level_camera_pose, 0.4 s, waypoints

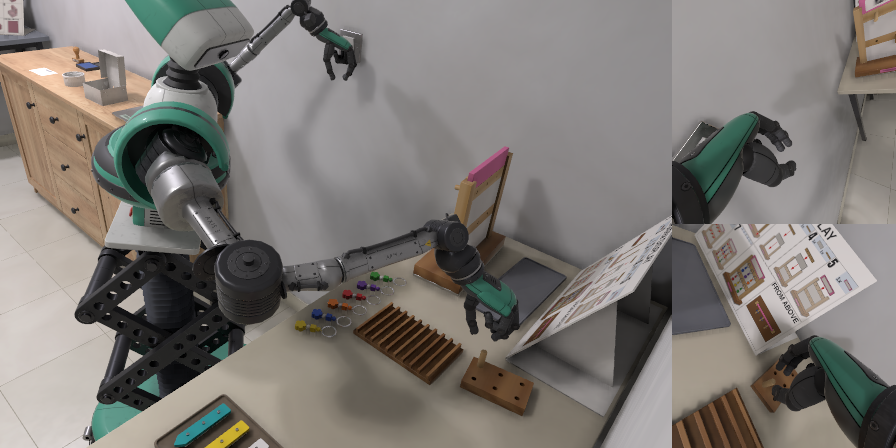R 316 635 700, 1 100 -3, 98 -2 -17, 22, tips 15 29 124, 24 65 125, 6 65 126, -10 40 66, -22 39 60. L 35 407 1512, 7 100 -1, -99 6 -9, 21, tips 15 -29 124, 24 -65 125, 7 -65 125, -10 -40 66, -22 -39 59. Base. Camera 738, 3 52 85, 100 -6 0
R579659425501600497598498483022t500500500i500500500m500500500r500500500l500500500 L509602628507600499401506491021t500500500i500500500m500500500r500500500l500500500 B500500500

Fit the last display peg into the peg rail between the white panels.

R581664422501600501598499479022t500499500r500501500 L509602628508600499401508491021t499500500
